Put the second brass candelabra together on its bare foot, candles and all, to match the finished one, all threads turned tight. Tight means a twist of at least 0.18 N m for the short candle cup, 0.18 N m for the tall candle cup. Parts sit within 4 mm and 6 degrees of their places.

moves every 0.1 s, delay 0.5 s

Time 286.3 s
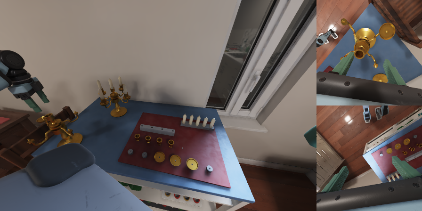C536 R562530263501600501413500550110e616512223 L357580355502600500463501593075e362543281 E530536

L550516489499502500500
L549520489499502500500
L547523489500502499500
L547523490500502499500
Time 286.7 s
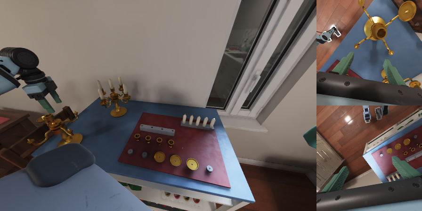C536 R562530263501600501413500550110e616512223 L379577350502600500465501594075e361544278 E530536

L547523490
L546523490500502500500
L546523489
L546523489500502499500
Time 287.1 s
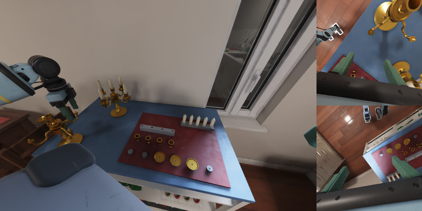C536 R562530263501600501413500550110e616512222 L400584345501600500468501595075e362544280 E530536

L546522490
L546522490500502500500
L546522490
L545522490500502500500e525509532
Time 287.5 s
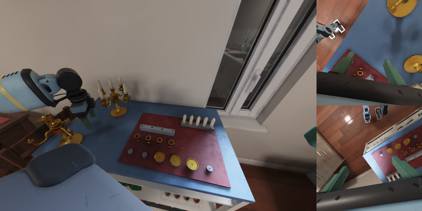C536 R562530263501600501413500550110e616512223 L423596340501600500470500595075e366545289 E530536

L545522490
L546521490500502500500
L546523489
L546522490500502500500
